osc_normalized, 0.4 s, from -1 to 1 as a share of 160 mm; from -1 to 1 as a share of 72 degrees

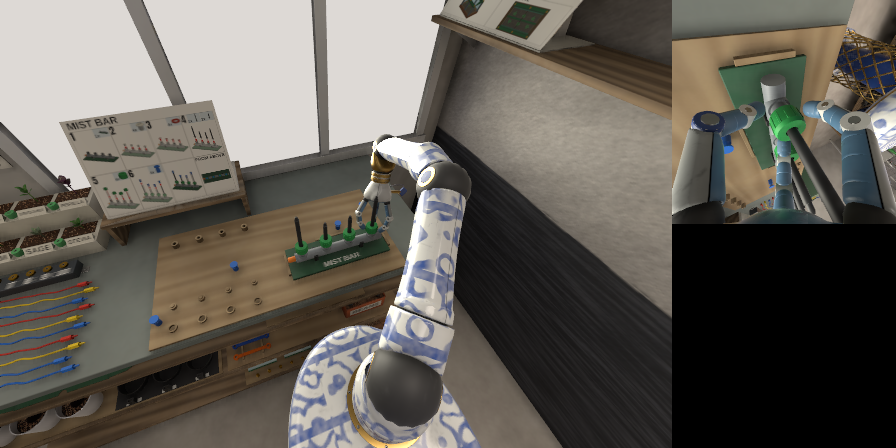R 517 -184 851, -37 24 -90, -75 49 44, 50, tips 0 -33 146, 29 17 147, -29 17 146. Base. Camera 14 125 1514, 62 -22 -75, -34 -94 0

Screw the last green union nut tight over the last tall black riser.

[0.014, 0.015, 0.003, -0.003, 0.003, 0.272, 0.71, 0.000, 0.061, -0.001, -0.057, -0.032, -0.004, 0.053, -0.032, -0.001, 0.000, 0.000, 0.000]
